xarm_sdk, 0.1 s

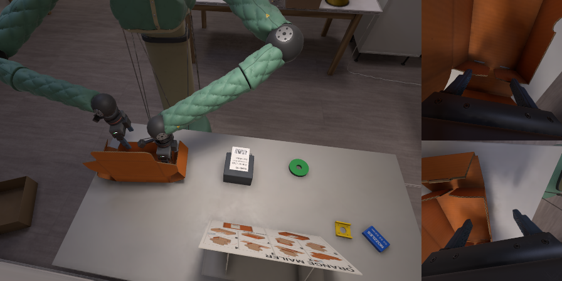R 619 -56 95, 3 17 -99, -99 -14 -5, 90. L 712 138 87, 0 0 -100, -100 -1 0, 85. Base. Camera 1217 360 959, -57 -5 -82, -5 100 -3
right.set_servo_cartesian([619.2, -56.1, 95.1, -177.1, 9.2, -81.2])
right.set_gripper_position(694)
left.set_servo_cartesian([711.9, 138.1, 86.8, -180.0, 0.0, -89.5])
left.set_gripper_position(657)
base.move(0.0, 0.0, 0.0)

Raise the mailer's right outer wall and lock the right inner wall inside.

right.set_servo_cartesian([625.5, -76.1, 126.2, -172.4, 10.9, -72.6])
right.set_gripper_position(385)
left.set_servo_cartesian([709.8, 138.7, 77.8, -180.1, 0.1, -89.4])
left.set_gripper_position(660)
